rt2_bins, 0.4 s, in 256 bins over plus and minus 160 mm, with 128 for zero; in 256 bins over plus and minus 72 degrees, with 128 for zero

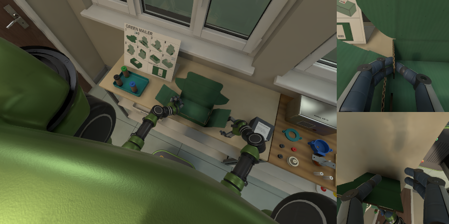R 461 -181 68, 12 44 -89, -95 -22 -24, 50, tips 0 -34 146, 12 33 147, -12 33 146. L 525 159 50, 88 3 -47, -1 -100 -9, 0, tips 0 9 145, 12 -6 145, -12 -4 146. Base. Camera 83 25 909, 35 17 -92, 43 -90 0

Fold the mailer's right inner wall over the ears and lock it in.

0 150 153 130 105 91 160 153 128 128 128 128 128 128 128 128 128 128 128 128 128 128 128 255 128 128 128 128 128 127 128 128 128 128 128 128
